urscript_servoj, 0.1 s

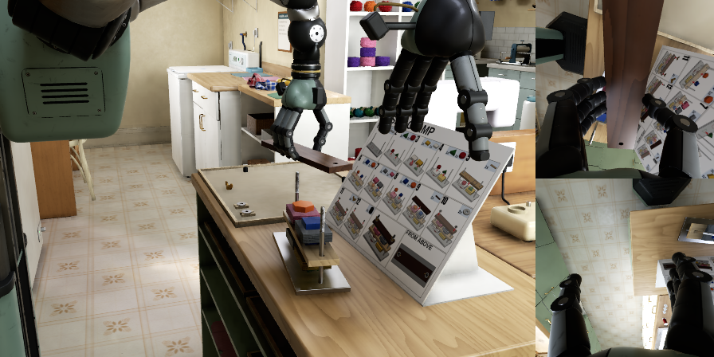R joints 150 56 -139 113 -83 29 45, 455 -371 343, 0 0 -100, 0 100 0, 126, tips 0 -75 145, 23 74 147, 0 74 147, -23 74 147. L joints 112 28 -114 110 -71 15 2, 488 123 209, -1 0 -100, 98 21 -1, 51, tips 0 35 145, 23 -34 146, 0 -34 147, -23 -33 146. Torso joints 813. Base. Camera 96 -875 461, 29 91 -28, 95 -30 0
servoj([2.6157, 0.9705, -2.4234, 1.9743, -1.4483, 0.5042, 0.7941]) # right
rq_move(0) # right
set_thumb([0.000, -0.075, 0.145]) # right
set_index([0.023, 0.074, 0.147]) # right
set_middle([0.000, 0.074, 0.147]) # right
set_ring([-0.023, 0.074, 0.147]) # right
servoj([1.9627, 0.4854, -1.9851, 1.9182, -1.2470, 0.2588, 0.0393]) # left
rq_move(153) # left
set_thumb([0.000, 0.035, 0.145]) # left
set_index([0.023, -0.034, 0.146]) # left
set_middle([0.000, -0.034, 0.147]) # left
set_ring([-0.023, -0.033, 0.146]) # left
set_torso([0.813])
set_base([0.000, 0.000, 0.0000])

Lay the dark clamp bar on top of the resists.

servoj([2.6170, 0.9708, -2.4230, 1.9742, -1.4492, 0.5057, 0.7936]) # right
servoj([1.9596, 0.3454, -1.9569, 1.9016, -1.2154, 0.2788, -0.0374]) # left
rq_move(183) # left
set_thumb([0.000, 0.016, 0.140]) # left
set_index([0.023, -0.024, 0.145]) # left
set_middle([0.000, -0.023, 0.145]) # left
set_ring([-0.023, -0.022, 0.144]) # left
set_torso([0.812])
set_base([0.000, 0.000, -0.0003])
